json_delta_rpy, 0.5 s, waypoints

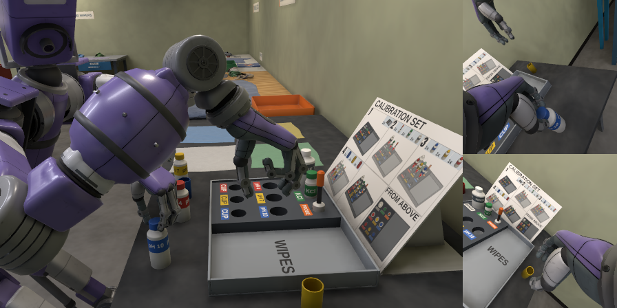R 561 -324 233, 0 0 -100, 99 17 0, 44, tips 15 17 124, 24 76 125, 6 76 125, -10 40 66. L 353 -197 105, -1 1 -100, -89 46 1, 24, tips 15 -25 124, 24 -64 125, 6 -64 125, -10 -40 66. Base. Camera 493 -816 480, 3 93 -36, 100 -4 -3

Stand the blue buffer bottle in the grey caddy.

{"right": {"thumb": {"thumb_x": 0.1, "thumb_y": -0.2, "thumb_z": 0.0}, "index": {"index_x": 0.0, "index_y": -0.1, "index_z": 0.0}, "middle": {"middle_x": 0.0, "middle_y": 0.5, "middle_z": 0.0}, "ring": {"ring_x": 0.0, "ring_y": 0.0, "ring_z": 0.1}}, "left": {"position": {"x": -0.1, "y": 0.0, "z": 14.3}, "grip": 0.06, "thumb": {"thumb_x": 1.1, "thumb_y": -15.4, "thumb_z": -3.6}, "index": {"index_x": -1.5, "index_y": 6.6, "index_z": -1.8}, "middle": {"middle_x": 0.0, "middle_y": 8.3, "middle_z": -2.8}, "ring": {"ring_x": 0.0, "ring_y": -0.1, "ring_z": -4.8}}, "base": {"forward": 0.1, "left": 0.0, "turn_left": 0.0}}
